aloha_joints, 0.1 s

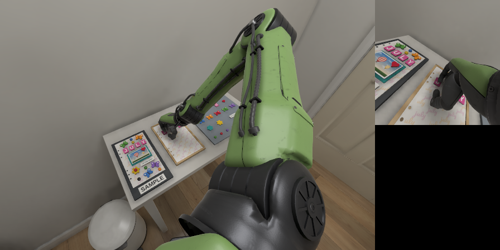R joints -50 116 119 -29 128, 448 -350 7, 6 14 -99, 99 -16 3, 12, tips 17 28 107, 17 66 108, 7 43 74, -10 40 66. Torso joints 620. Base. Head -51 48. Camera 99 -62 565, 42 -52 -75, -78 -63 0
[-0.873, 2.017, 2.083, -0.500, 2.233, 0.12, 0.017, 0.028, 0.107, 0.017, 0.066, 0.108, 0.007, 0.043, 0.074, -0.010, 0.040, 0.066, 0.620, 0.000, 0.000, 0.000, -0.893, 0.841]

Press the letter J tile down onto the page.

[-0.874, 2.013, 2.082, -0.500, 2.230, 0.13, 0.017, 0.027, 0.107, 0.018, 0.066, 0.108, 0.007, 0.043, 0.074, -0.010, 0.041, 0.066, 0.620, 0.000, 0.000, 0.000, -0.891, 0.841]
